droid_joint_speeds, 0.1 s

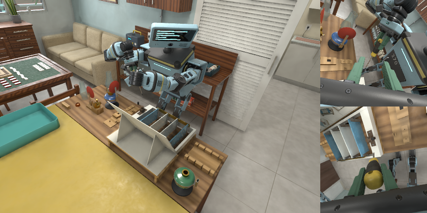R joints 115 35 -57 117 -74 92 90, 399 -66 336, 3 45 -90, -5 -89 -45, 32. L joints 122 11 -63 34 -39 115 -46, 549 71 419, -58 -70 -41, -79 38 48, 40. Torso joints 419. Base. Camera 1250 805 942, -65 -47 -59, -63 78 7

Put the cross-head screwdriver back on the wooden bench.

[0.05, 0.01, 0.11, -0.07, 0.03, 0.00, -0.26, 1.00, 0.09, -0.07, -0.46, -0.29, 0.51, 0.06, -0.40, 0.64, -0.024, 0.000, 0.000, 0.00]
